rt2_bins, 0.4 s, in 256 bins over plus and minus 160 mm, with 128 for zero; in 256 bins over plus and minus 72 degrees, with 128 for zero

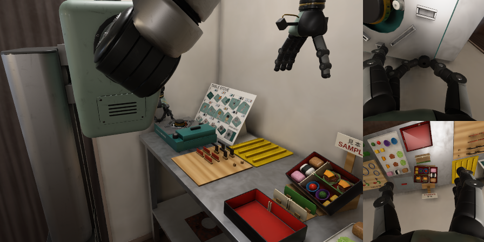R 550 -102 1334, 0 0 -100, 0 100 0, 126, tips 0 -75 145, 23 74 147, 0 74 147, -23 74 147. L 329 714 949, 1 17 -99, -97 -25 -6, 21, tips 0 21 144, 23 -77 145, 0 -17 146, -23 -77 145. Base. Camera 8 -621 1432, 31 89 -34, 94 -34 -3

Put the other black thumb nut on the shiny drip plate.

0 128 128 128 128 128 128 0 128 128 128 128 128 128 128 128 128 128 128 128 128 128 123 128 128 128 243 128 128 128 128 128 128 128 128 128 128 128 128 128 128 128
